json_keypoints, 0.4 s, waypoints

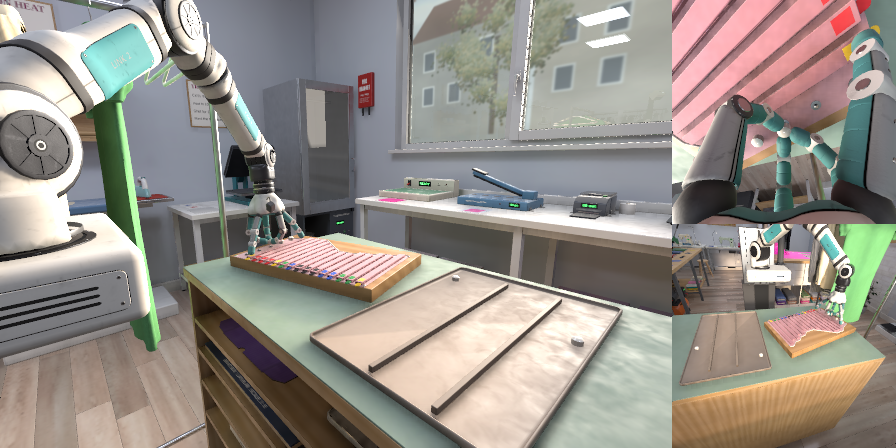R 561 360 44, 2 -7 -100, -27 96 -7, 13, tips 0 -14 133, 101 -33 139, 9 12 132, -9 12 133, -101 -33 138. Base. Camera 108 -492 299, 62 75 -21, 77 -64 -2
{"arm": {"points": [558.6, 368.9, 163.3, 565.3, 344.4, 44.9, 556.4, 376.1, 42.4], "thumb": [0.0, -14.0, 132.7], "index": [101.1, -32.7, 138.5], "middle": [8.8, 12.0, 132.5], "ring": [-8.6, 11.8, 132.5], "little": [-101.3, -32.9, 138.1]}, "base": [0.0, 0.0, 0.000]}

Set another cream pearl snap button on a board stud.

{"arm": {"points": [558.4, 368.6, 155.6, 564.7, 345.6, 37.0, 556.7, 374.3, 34.8], "thumb": [0.0, -12.5, 131.4], "index": [106.4, -34.4, 134.8], "middle": [7.8, 10.9, 131.4], "ring": [-7.6, 10.8, 131.5], "little": [-105.3, -33.9, 136.1]}}
